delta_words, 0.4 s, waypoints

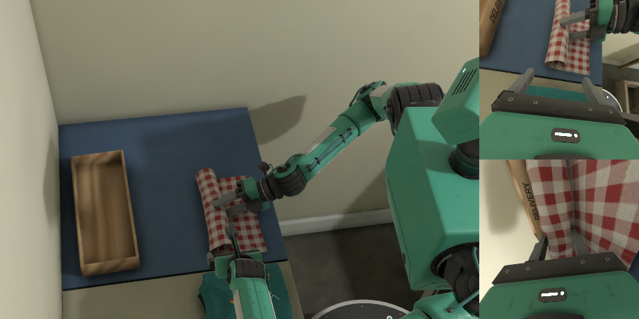R 35 1513 1083, -87 47 -16, 46 88 9, 49. L 61 1443 891, -13 71 69, 98 0 18, 100. Base. Camera 1554, 4 77 64, 100 -6 0

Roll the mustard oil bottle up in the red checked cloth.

R right 1 down 4 tipleft 1 open 15 L left 1 B500500500
